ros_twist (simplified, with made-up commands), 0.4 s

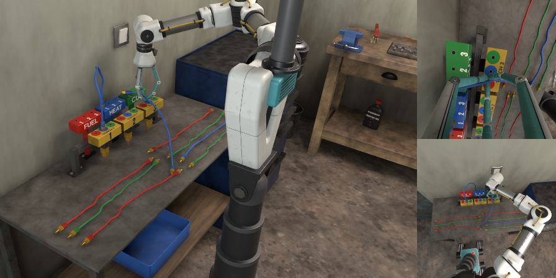R 612 -332 171, 0 0 -100, -93 38 0, 1, tips 0 -2 198, 8 4 197, -8 7 197. Base. Camera -290 876 929, 38 -76 -53, -87 -49 8

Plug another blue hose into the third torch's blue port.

twist: {linear: {x: -0.085, y: -0.064, z: 0.057}, angular: {x: 0.00, y: 0.00, z: -0.67}}
gripper: {position: 0.000}
thumb: {thumb_x: 0.000, thumb_y: -0.009, thumb_z: 0.007}
index: {index_x: 0.015, index_y: 0.009, index_z: 0.007}
middle: {middle_x: -0.016, middle_y: 0.008, middle_z: 0.008}
cmd_vel: {linear: {x: 0.000, y: 0.000}, angular: {z: 0.000}}
